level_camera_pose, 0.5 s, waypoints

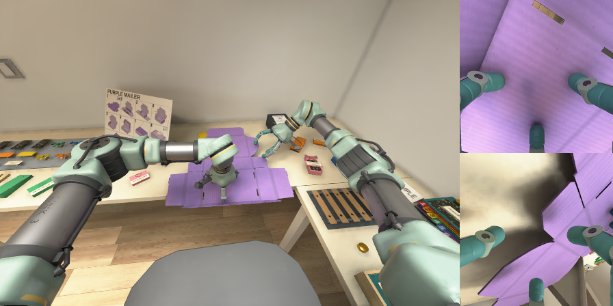R 153 447 551, -64 77 -6, -68 -59 -43, 73, tips 0 -45 147, 38 22 147, -38 22 146. L -27 493 382, -2 97 25, -90 -12 41, 74, tips 0 45 147, 40 -22 146, -39 -22 146. Base. Head -7 40. Camera 514, 0 65 76, 100 0 0
R538612388436577494432441457073t500500500i500500500m500500500 L493623345498597525410488541074t500500500i500500500m500500500 B500500500 E500500

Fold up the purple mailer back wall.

R537612388435576495432439460074m499501500 L493625346497595530410485540074i499497502m500498501
